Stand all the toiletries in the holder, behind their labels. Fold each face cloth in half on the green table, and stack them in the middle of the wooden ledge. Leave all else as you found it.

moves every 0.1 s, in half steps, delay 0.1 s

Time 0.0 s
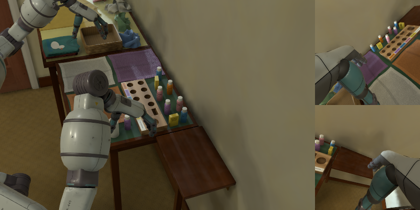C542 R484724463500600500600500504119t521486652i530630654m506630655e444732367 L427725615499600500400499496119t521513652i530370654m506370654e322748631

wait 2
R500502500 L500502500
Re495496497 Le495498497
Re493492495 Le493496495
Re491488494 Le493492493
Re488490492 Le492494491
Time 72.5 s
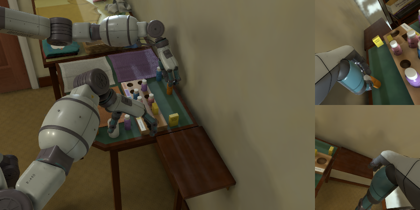C542 R485724463499600500600501504119t521486652i530630654m506630655e422682352 L524762578512599501449505586017t522461653i530423654m506424655e396714605

Lt500498500i500502500m500501500
Lt500497499m500502499
Lt500493498i500504499m500503499
Lt501491497i500505498m500504498
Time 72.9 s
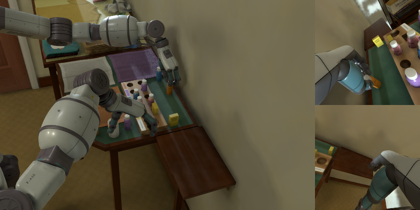C542 R485724463499600500600501504119t521486652i530630654m506630655e422682352 L524762578512599501449505586014t522459653i530425654m506425654e396714605

Lt500493498
Lt500495499i500503499m501503499
Lt500496499
hold
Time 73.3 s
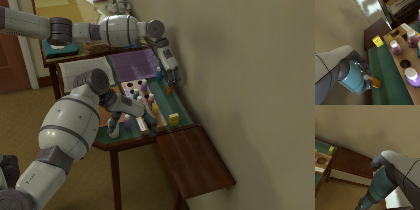C542 R485724463499600500600501504119t521486652i530630654m506630655e422682352 L524762578512599501449505586012t522458652i530426654m506426654e396714605

Li500502500
hold
L500498500t500496499i500501500
L500494500m500502499
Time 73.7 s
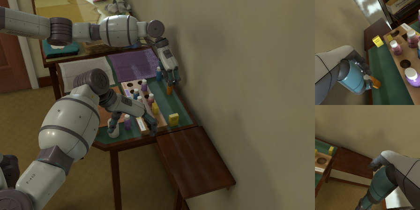C542 R485724463499600500600501504119t521486652i530630654m506630655e422682352 L524762578512599501449505586012t522459652i530426654m506426654e396714605

L500488500t500497499
L500482500e502490510
L500474500
L500464500
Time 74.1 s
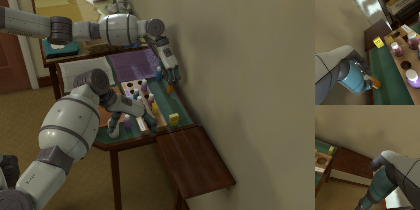C542 R485724463499600500600501504119t521486652i530630654m506630655e422682352 L524760578511599501449505586013t522459652i530426654m506426654e396714605

L496456501
L487454505t500495499i500502499m500503499
L471462508500502502500
L456478513500506502500
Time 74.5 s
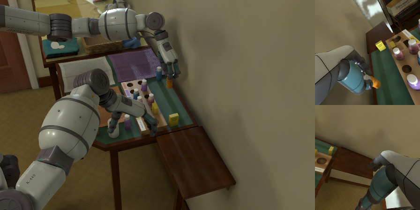C542 R485724463499600500600501504119t521486652i530630654m506630655e422682352 L522751578512599501449505586012t522459652i530426654m506426654e396712608

L444492517498508500500t500494499i499502499
L441498519498508500500i499503499
L439500520498506500500
L438500518500506502500
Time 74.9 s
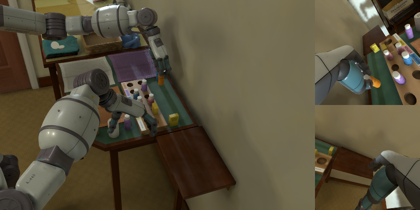C542 R485724463499600500600501504119t521486652i530630654m506630655e422682352 L510749582512599500453505588012t522458653i529426654m506426654e385715617

L438502516500506502500t500496499i500502500
L440500518500508500500
L440502518498508500500t500497499i500501500
L442500517498508502500t500498499m500502499e453502531
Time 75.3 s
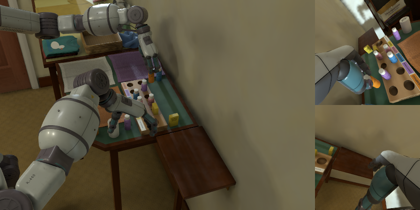C542 R485724463499600500600501504119t521486652i530630654m506630655e422682352 L497749586512599500457505590012t522458653i530425654m506426654e375718623

L450502514498506502500m500502500
L458506514500504502500t500499500i501500500
L469516508498504502500t500497500
L483518505i500501500m500502499
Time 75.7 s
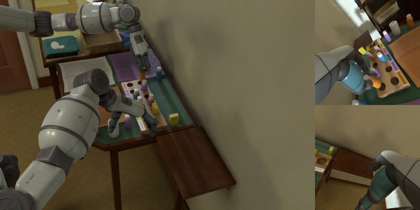C542 R485724463499600500600501504119t521486652i530630654m506630655e422682352 L489751588511599500460505592013t522459653i530425654m506426655e369718627

L493518503
L498516502
L500510500t499498499
Lt499499500i500501500
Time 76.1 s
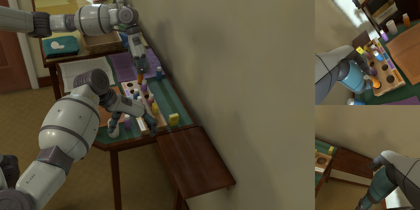C542 R485724463499600500600501504119t521486652i530630654m506630655e422682352 L488754589511599499461505592013t522459653i530425654m505426655e366720627

Li500499500
hold
Lt500499499m500501500
hold
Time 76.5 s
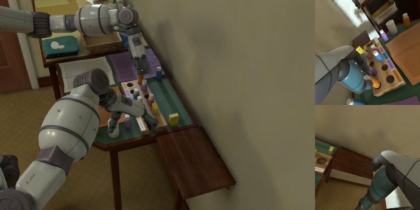C542 R485724463499600500600501504119t521486652i530630654m506630655e422682352 L487754588511599499461505592014t522460654i530425654m506426654e366720627

L498500502502500498500
L496500503t500499500
L496502503t500498500i500501500m500502499
L498502502t500496499i500502499
